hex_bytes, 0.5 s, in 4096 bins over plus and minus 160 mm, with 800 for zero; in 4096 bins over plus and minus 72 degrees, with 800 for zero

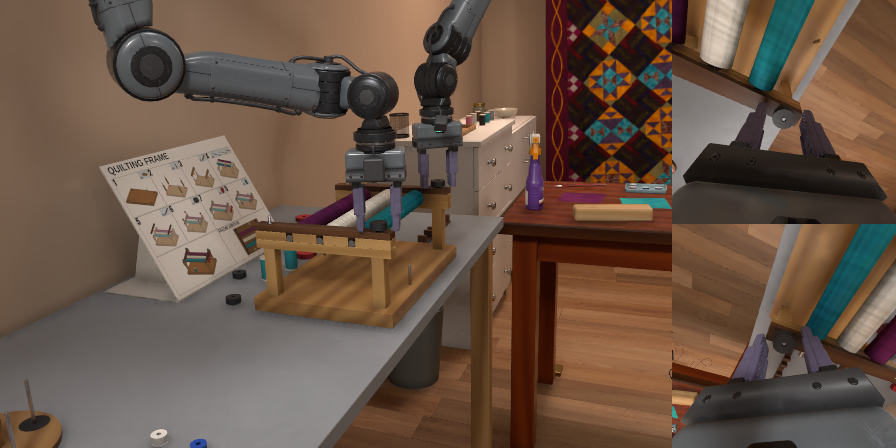R 198 286 1362, 0 100 0, -99 0 -13, 48. L 54 286 1054, 0 100 0, 99 0 -15, 48. Base. Camera 1262, -2 26 97, 100 6 0

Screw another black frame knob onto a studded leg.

8079166AD7FD80076F85C7A470169E8008008007D7800800800
